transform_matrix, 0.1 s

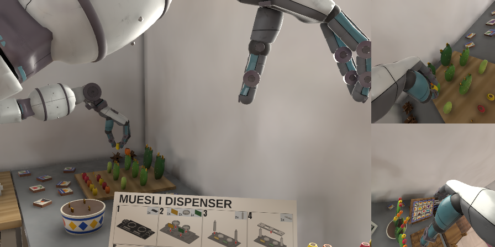R 697 -652 560, 8 -6 -99, 80 -59 10, 119, tips 21 -14 152, 30 130 154, 6 130 155. L 701 659 157, -1 5 -100, -97 22 2, 9, tips 21 -42 153, 34 -74 155, 9 -70 154. Camera 363 -1115 629, 34 92 -21, 94 -35 1
right matrix: 0.598 0.798 0.080 0.697 0.802 -0.594 -0.064 -0.652 -0.004 0.102 -0.995 0.560; gripper: 0.119; thumb: 0.021 -0.014 0.152; index: 0.030 0.130 0.154; middle: 0.006 0.130 0.155
left matrix: -0.223 -0.975 -0.005 0.701 -0.974 0.223 0.048 0.659 -0.046 0.016 -0.999 0.157; gripper: 0.009; thumb: 0.021 -0.042 0.153; index: 0.034 -0.074 0.155; middle: 0.009 -0.070 0.154

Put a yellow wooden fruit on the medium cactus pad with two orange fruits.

right matrix: 0.597 0.798 0.082 0.697 0.802 -0.594 -0.063 -0.651 -0.001 0.103 -0.995 0.560
left matrix: -0.316 -0.949 0.001 0.736 -0.947 0.315 0.057 0.651 -0.055 0.018 -0.998 0.164; gripper: 0.000; thumb: 0.021 -0.048 0.152; index: 0.034 -0.069 0.154; middle: 0.009 -0.067 0.154
